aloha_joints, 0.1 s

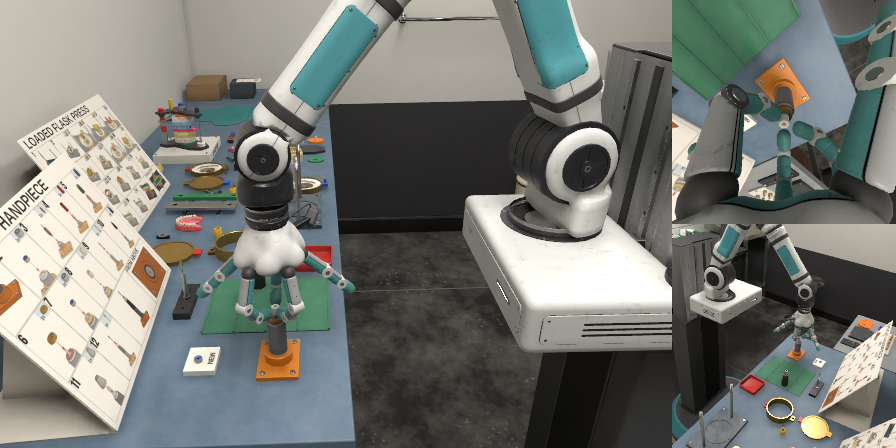R joints -9 17 124 0 39 -82, 481 68 96, 0 0 -100, -1 100 0, 21, tips 0 -19 133, 113 -36 129, 11 15 133, -11 15 133, -113 -36 129. Torso joints 695. Base. Camera 392 720 558, -1 -90 -44, -100 1 -1
[-0.159, 0.297, 2.164, 0.000, 0.681, -1.426, 0.14, 0.000, -0.019, 0.133, 0.113, -0.036, 0.129, 0.011, 0.015, 0.133, -0.011, 0.015, 0.133, -0.113, -0.036, 0.129, 0.695, 0.000, 0.000, 0.000]

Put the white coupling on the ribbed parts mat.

[-0.156, 0.296, 2.169, 0.004, 0.675, -1.430, 0.14, 0.000, -0.019, 0.133, 0.113, -0.037, 0.129, 0.012, 0.015, 0.133, -0.011, 0.015, 0.133, -0.113, -0.036, 0.129, 0.695, 0.000, 0.000, 0.000]
